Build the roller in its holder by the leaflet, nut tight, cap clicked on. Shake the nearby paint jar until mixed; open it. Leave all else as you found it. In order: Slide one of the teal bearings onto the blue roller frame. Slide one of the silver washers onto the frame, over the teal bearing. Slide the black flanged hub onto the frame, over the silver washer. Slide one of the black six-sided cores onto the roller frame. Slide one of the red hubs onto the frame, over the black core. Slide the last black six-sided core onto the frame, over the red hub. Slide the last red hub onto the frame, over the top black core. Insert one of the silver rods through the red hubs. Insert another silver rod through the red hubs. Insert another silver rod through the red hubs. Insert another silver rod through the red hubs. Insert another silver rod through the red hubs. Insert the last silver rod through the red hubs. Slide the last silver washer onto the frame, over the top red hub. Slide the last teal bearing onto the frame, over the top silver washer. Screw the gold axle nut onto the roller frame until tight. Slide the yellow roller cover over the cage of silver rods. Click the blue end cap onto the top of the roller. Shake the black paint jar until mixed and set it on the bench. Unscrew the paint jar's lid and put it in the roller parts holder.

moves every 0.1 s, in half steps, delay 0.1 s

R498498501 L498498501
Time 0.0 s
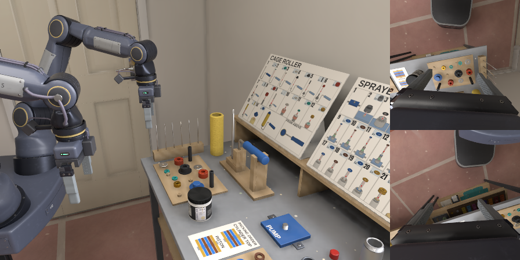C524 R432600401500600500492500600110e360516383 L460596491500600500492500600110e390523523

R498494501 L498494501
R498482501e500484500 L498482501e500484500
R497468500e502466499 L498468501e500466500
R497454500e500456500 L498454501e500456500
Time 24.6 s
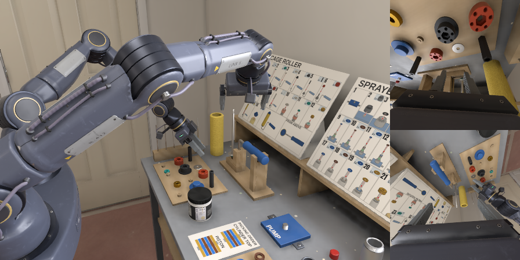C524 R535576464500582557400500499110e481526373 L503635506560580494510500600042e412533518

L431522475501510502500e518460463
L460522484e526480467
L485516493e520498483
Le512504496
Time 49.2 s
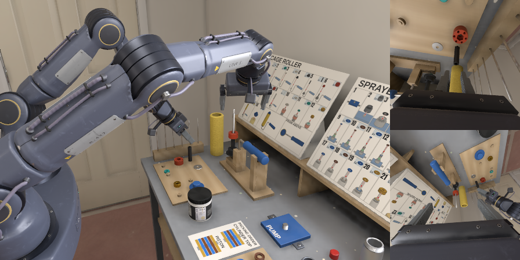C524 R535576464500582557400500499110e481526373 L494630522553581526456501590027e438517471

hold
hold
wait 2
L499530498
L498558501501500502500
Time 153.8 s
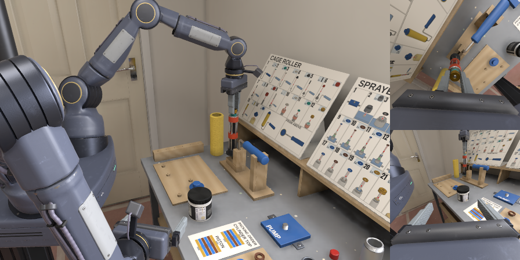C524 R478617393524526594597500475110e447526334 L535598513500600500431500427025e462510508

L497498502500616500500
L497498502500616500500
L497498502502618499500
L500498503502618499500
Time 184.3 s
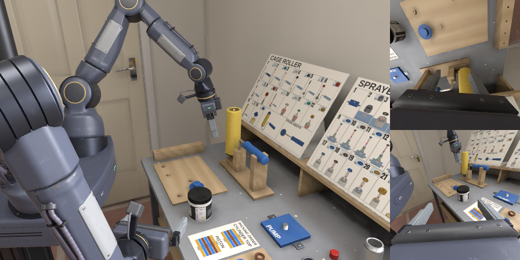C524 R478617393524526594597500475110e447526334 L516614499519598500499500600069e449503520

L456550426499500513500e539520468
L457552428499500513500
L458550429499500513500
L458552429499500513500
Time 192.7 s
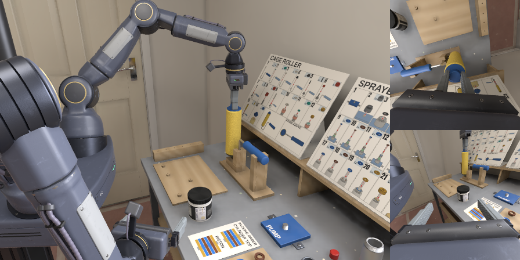C524 R478617393524526594597500475110e447526334 L535593513501600500498500600026e460513521

L498502501
L498492501
L498490501
hold
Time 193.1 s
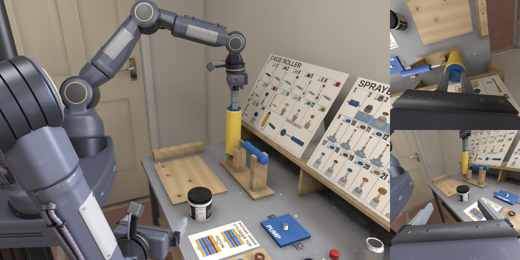C524 R478617393524526594597500475110e447526334 L535593513500600500499500600026e460513521

hold
hold
L498498501
L498504501500500500515
L498504501500500500514
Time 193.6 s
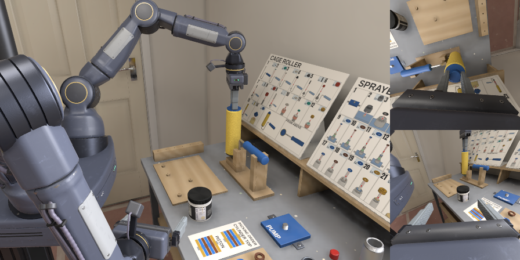C524 R478617393524526594597500475110e447525334 L535593513500600500498500600026e460513521

hold
hold
L498504501
hold
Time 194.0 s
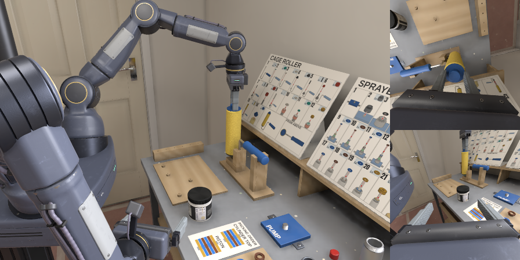C524 R478617393524526594597500475110e447526334 L535594514500600500498500600041e460513521

L497496500
L493466497500506500500
L489436495500518500500
L476448487500548500500e476484512
L463482479500576500500
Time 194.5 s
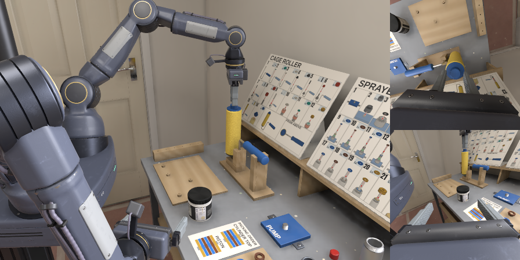C524 R478617393524526594597500475110e447526334 L535587513500600500504500600040e458511521

L457504477500588500500
L456506475500592500540
L457506477500592500540
L457506477500592500540
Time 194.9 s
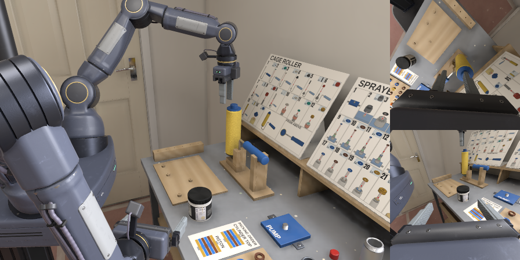C524 R478617393524526594597500475110e447526334 L526586508500600500562500579040e452508525

L457506477500590500540
L456506475500590500540
L457504477500592500531
R502502506 L458504475500590500500
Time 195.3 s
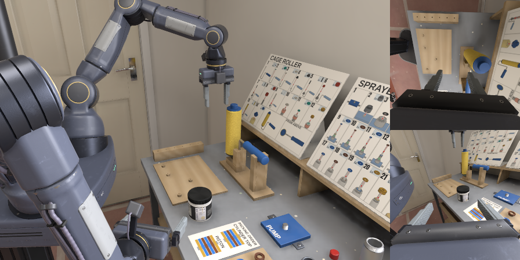C524 R478617393524526594597500475110e447526334 L517587503500600500598499520068e446505528

R521520537500498500500 L457506477500590500500
R540538567500494500500 L456508475500592500500
R548546583500494500500 L458512475500590500500e490504517
R551548584499494498490 L458520475501592502500
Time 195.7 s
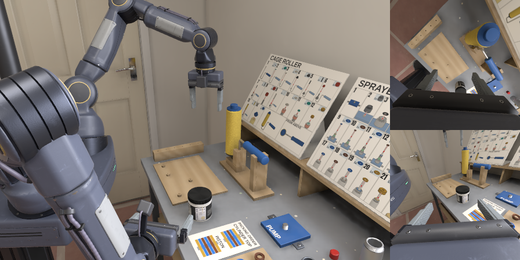C524 R483622400522526594597500477110e453531335 L508589497501600500589499454084e442504530

R551550587499494498500 L456532475500592500500
R549548580500496500500 L456542475500590500500
R543554572500496500500 L457552477500590500500
R536558562500496500500 L458560475498588501500
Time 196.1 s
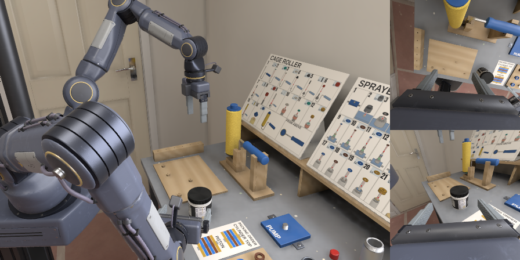C524 R494633418518526595598500482110e467544340 L499595492501600500539500408084e441505533

R521544537 L469572483500566500500
R505524511 L478578489500542500500
L488548494500520500500
L494516499
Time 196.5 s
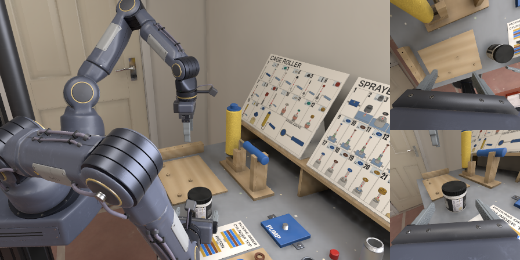C524 R499642427516525595599500484100e473555345 L493611488500600500489500401084e447511536

R497500500
L498498501500500500500
hold
hold
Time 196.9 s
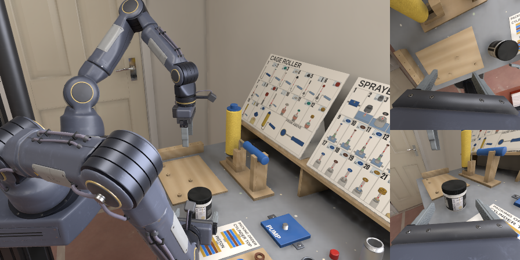C524 R499643427516525595599500484100e473555345 L492613487500600500486500401084e448512536

R505506531
R508512560499498498500
R508514568 L498500501
R508514560
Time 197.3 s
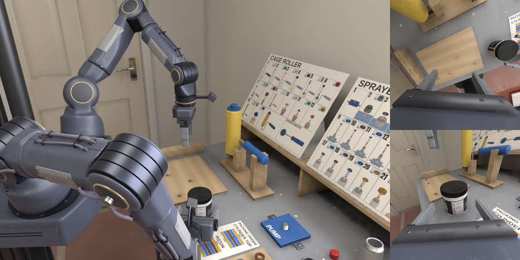C524 R500644433515526595599500484100e476558348 L492613487500600500486500401084e448512536

R505512545
R502506528
R499502513
hold
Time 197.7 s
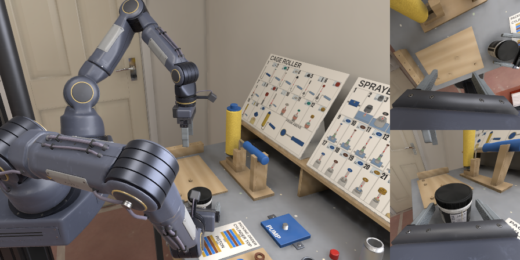C524 R502647443515526595599500484100e479563352 L492613487500600500486500401084e448512536

hold
R499498498500500500460
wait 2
R498500501
hold
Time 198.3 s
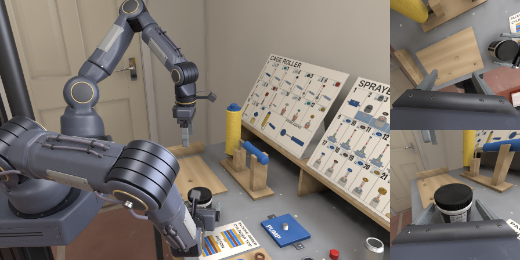C524 R502647443515526595599500484094e479563352 L492613487500600500486500401084e448512536

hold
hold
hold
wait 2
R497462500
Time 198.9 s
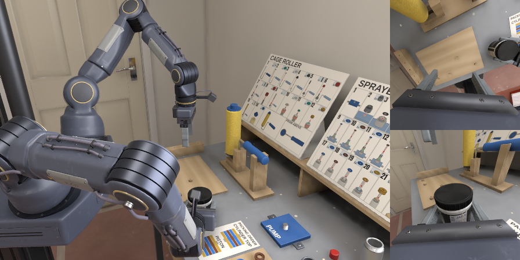C524 R502647443515526595599500484070e479563352 L492613487500600500486500401084e448512536

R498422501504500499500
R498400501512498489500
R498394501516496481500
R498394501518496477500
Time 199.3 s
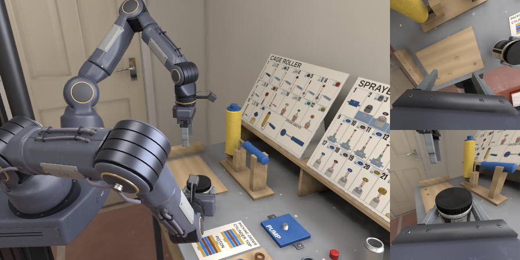C524 R502631443516521597599496485072e476553350 L492613487500600500486500401084e448512536

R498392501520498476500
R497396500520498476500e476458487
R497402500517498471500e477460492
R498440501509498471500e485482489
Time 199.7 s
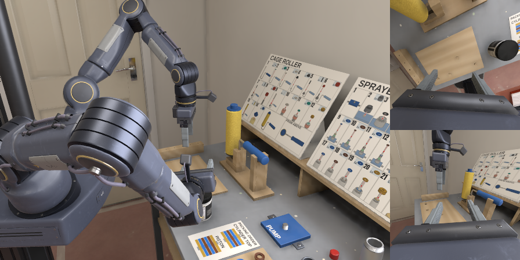C524 R502608443516504599597480485060e471543346 L492613487500600500486500401084e448512536

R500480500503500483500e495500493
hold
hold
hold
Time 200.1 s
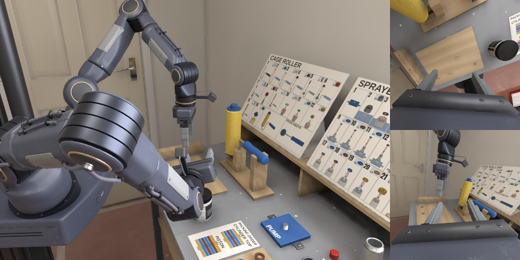C524 R502603444516500599594470485060e469541345 L493613487500600500486500401084e448512536

R495534482494502509500
R492570464488504521500
R492584457486504525500
R493584459486504525540
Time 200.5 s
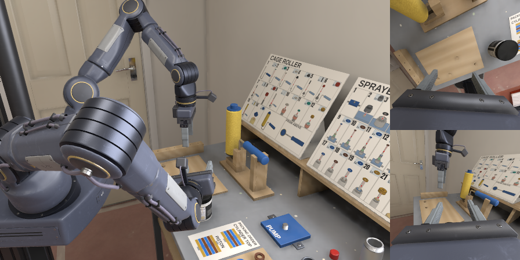C524 R501613439517508598597479485060e469543344 L492613487500600500486500401084e448512536

R491584460484504523500
R491584460484502523500
R491586462486502522500
R492580471490500517500
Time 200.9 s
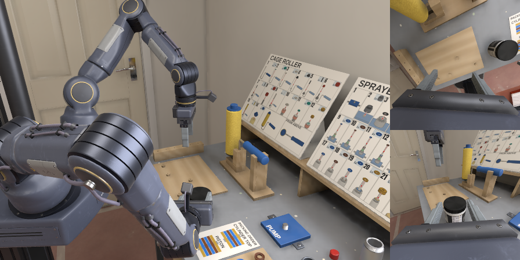C524 R500632430517521596599495484066e471548344 L492613487500600500486500401084e448512536

R494554485494500509500
R497528495
R499510498
hold
